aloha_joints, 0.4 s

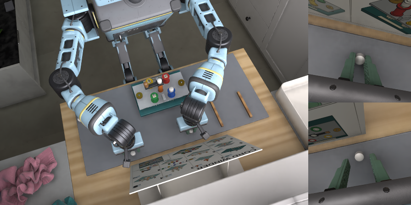R joints 129 24 -90 59 91 -92 36, 674 -202 45, 0 0 -100, 0 -100 0, 42. L joints 127 5 -90 51 -90 90 -135, 661 56 23, 0 0 -100, -2 -100 0, 19. Torso joints 252. Base. Camera 1017 -133 1062, -45 7 -89, 30 95 -8
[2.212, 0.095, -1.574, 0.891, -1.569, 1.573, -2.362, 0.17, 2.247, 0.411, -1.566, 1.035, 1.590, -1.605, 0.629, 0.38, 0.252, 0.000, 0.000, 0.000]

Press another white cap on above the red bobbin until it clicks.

[2.258, 0.103, -1.555, 0.912, -1.548, 1.619, -2.348, 0.00, 2.247, 0.412, -1.566, 1.038, 1.590, -1.605, 0.631, 0.38, 0.252, 0.000, 0.000, 0.000]
